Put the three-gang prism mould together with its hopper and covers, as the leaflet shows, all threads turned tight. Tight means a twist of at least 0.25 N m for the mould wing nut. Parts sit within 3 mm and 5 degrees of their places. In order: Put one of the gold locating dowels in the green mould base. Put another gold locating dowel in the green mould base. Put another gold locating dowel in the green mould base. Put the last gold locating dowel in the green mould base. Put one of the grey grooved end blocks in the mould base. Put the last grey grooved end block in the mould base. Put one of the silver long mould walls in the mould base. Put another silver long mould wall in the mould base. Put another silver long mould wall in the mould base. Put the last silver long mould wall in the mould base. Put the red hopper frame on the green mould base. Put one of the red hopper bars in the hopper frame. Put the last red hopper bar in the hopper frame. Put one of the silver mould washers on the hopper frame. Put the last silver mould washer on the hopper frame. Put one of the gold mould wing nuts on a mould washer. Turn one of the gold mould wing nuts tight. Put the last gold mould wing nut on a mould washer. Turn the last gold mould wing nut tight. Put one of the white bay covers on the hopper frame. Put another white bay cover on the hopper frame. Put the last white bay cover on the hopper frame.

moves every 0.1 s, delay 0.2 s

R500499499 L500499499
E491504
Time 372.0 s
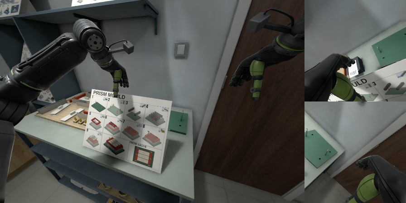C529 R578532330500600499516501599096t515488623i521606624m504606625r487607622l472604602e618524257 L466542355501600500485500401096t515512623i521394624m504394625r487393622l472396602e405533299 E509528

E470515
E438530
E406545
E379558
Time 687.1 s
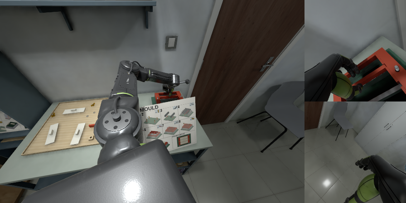C543 R612555173500600500591500542096t515488623i521606624m504606625r487607622l472604602e562552107 L536629412502600502513501401024t515472624i524434625m506434625r490460566l479461560e471555357 E566543

hold
L500499500
hold
B500500503
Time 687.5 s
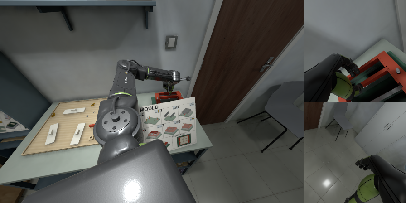C543 R612555173500600500591500542096t515488623i521606624m504606625r487607622l472604602e562552107 L536626412501600502513501401024t515472624i524434625m506434625r490460566l479461560e471554357 E566543

B498501513
B496501528
B494502542
B493502553
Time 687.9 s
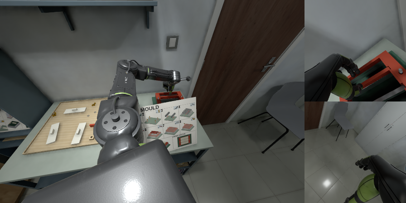C543 R611556173500600500591500542096t515488623i521606624m504606625r487607622l472604602e562552107 L536626412501600502513501401024t515472624i524434625m506434625r490460566l479461560e470554357 E566543

B492502562
B491503568
B490503571
B490503571
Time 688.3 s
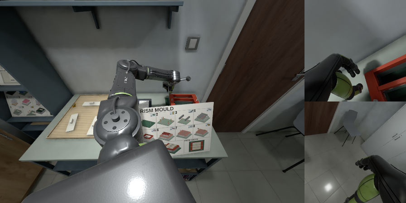C543 R611555173500600500591500542096t515488623i521606624m504606625r487607622l472604602e565552109 L536626412501600502513501401024t515472624i524434625m506434625r490460566l479461560e467554356 E566543

B491503568
B492502562
B493502553
B495502541
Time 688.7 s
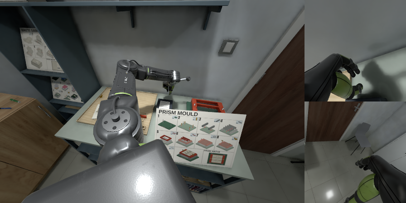C543 R612555173500600500591500542096t515488623i521606624m504606625r487607622l472604602e563552107 L536626412502600501513501401024t515472624i524434625m506434625r490460566l479461560e471554357 E566543

B496501527
B498500513
hold
hold
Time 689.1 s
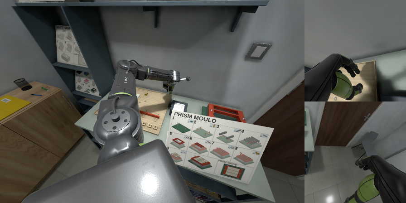C543 R612555173500600500591500542096t515488623i521606624m504606625r487607622l472604602e563552107 L536626412502600501513501401024t515472624i524434625m506434625r490460566l479461560e471554357 E566543

hold
hold
hold
L492499493499503500500
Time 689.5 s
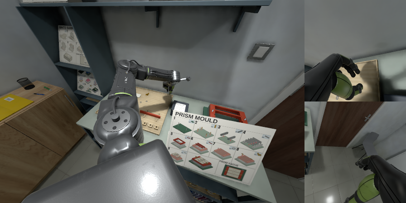C543 R611556173500600500591500542096t515488623i521606624m504606625r487607622l472604602e562552107 L536626412501600502513501401024t515472624i524434625m506434625r490460566l479461560e471554357 E566543

L483498485497506500500
L474498478496508500500
L469499473495511500500
L466501470495512501500
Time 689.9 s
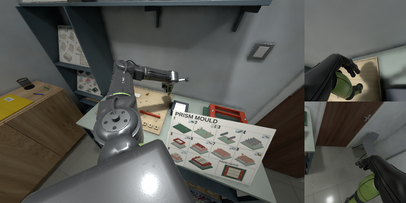C543 R611555173500600500591500542096t515488623i521606624m504606625r487607622l472604602e562552107 L531626408501600499507499400024t515472624i524434625m506434625r490460566l479461560e461554355 E566543

L465502469494512501500
L465504469494513501500
L465506469494513501500e461501476
L465508469493512501500e464501475
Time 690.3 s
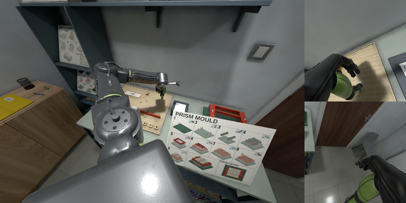C543 R612555173500600500591500542096t515488623i521606624m504606625r487607622l472604602e562552107 L514627393499600490486490401024t515472624i524434625m506434625r490460566l479461560e443555347 E566543

L467511470494512502500e468501475
L472517474495511502500
L478522480496508501500
L487521488497505501500
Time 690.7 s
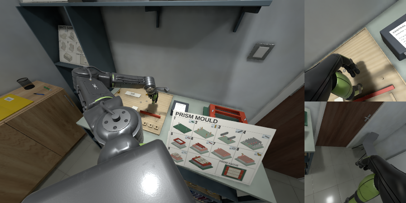C543 R612555173500600500591500542096t515488623i521606624m504606625r487607622l472604602e563552107 L500633380494598483469482407024t515472624i524434625m506434625r490460566l479461560e429555337 E566543

L495517496
L500510500
L501503500
hold
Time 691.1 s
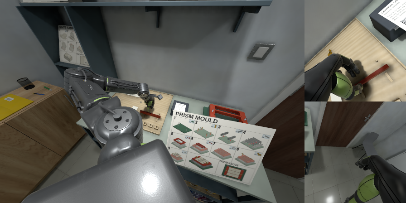C543 R612555173500600500591500542096t515488623i521606624m504606625r487607622l472604602e563552107 L497640377493598481465479409024t515472624i524434625m506434625r490460566l479461560e428554336 E566543

hold
L501504496500499499500
L502511494500499498500
L503514495
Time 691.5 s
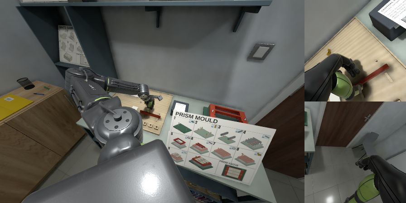C543 R612555173500600500591500542096t515488623i521606624m504606625r487607622l472604602e563552107 L497642376494598480466480408024t515472624i524434625m506434625r490460566l479461560e428554336 E566543

L502515498
L501514499e505504504
L500511499
L500505500
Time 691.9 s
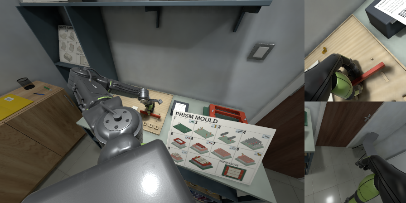C543 R612555173500600500591500542096t515488623i521606624m504606625r487607622l472604602e562552107 L498648375495598480466480408024t515472624i524434625m506434625r490460566l479461560e431555338 E566543

hold
hold
hold
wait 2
L501500500
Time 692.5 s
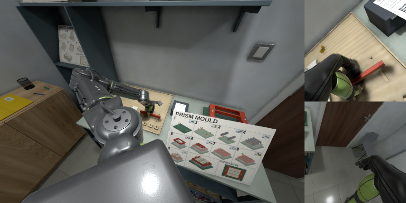C543 R612555173500600500591500542096t515488623i521606624m504606625r487607622l472604602e563552107 L498649375495598480466480408024t515472624i524434625m506434625r490460566l479461560e431556339 E566543

hold
L501500500
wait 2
Lt500497500i500503500m500505500
hold
Lt500497500i500503500m500505500
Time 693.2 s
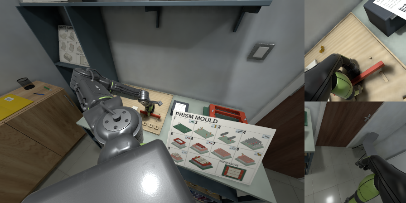C543 R612555173500600500591500542096t515488623i521606624m504606625r487607622l472604602e563552107 L498650375495598480466480408023t515472624i524434625m506434625r490460566l479461560e431556339 E566543

Lt500497501i500503501m500505500
Li500503501m500505500
Lt500496500i500504500m500505500
Lt500494500i500506500m500499500
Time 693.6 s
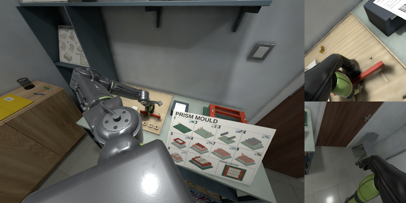C543 R612555173500600500591500542096t515488623i521606624m504606625r487607622l472604602e563552107 L498650375495598480466480408014t515469624i524438626m506441625r490460566l479461560e431556339 E566543

Li500506500
Lt500500499i499506500
Lt500495498i499503499m500503499
Lt501489496i498504497m500506498r500500498l500500498
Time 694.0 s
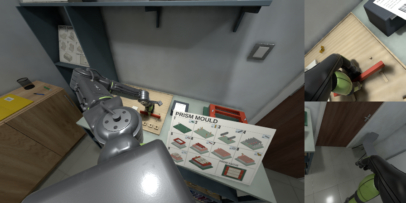C543 R612555173500600500591500542096t515488623i521606624m504606625r487607622l472604602e563552107 L498649375495598480466480408009t515466625i524443626m506441625r490460566l479461560e431556339 E566543

Lt501483495i498506497m499508497r500500497
L500497500r500500497l501500497
L501488500r500500497
L502478501500499500500t501487496i499508497m500508497r500500497l501500497
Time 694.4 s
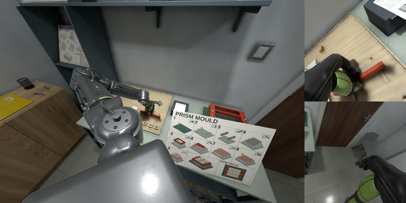C543 R612555173500600500591500542096t515488623i521606624m504606625r487607622l472604602e562552107 L498650375495598480466480408005t515464624i523443625m506443625r490460564l479461558e431556339 E566543

L509468506500496500500r500500497
L517462512500493500500r500500497l500500498
L527465518500490500500r500500497l500500498
L533470523500487501500
